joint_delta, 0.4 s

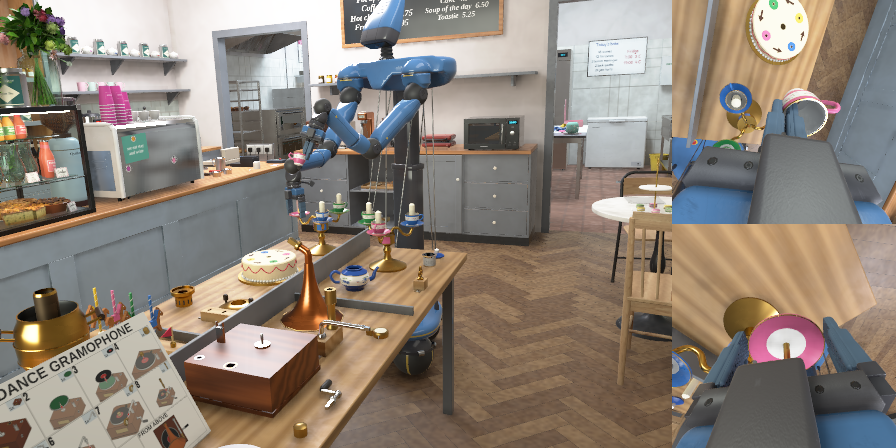R joints -16 41 48 1 -90 23, 641 -56 178, -1 1 -100, -13 -99 -1, 94. L joints -10 45 90 0 -108 40, 704 106 458, 44 -8 -89, 44 -85 29, 6. Torso joints 785. Base. Camera 2258 1885 709, -68 -70 -23, -71 70 -5

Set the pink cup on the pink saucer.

R504518482500500496500 L500500500501500500498 B500500500
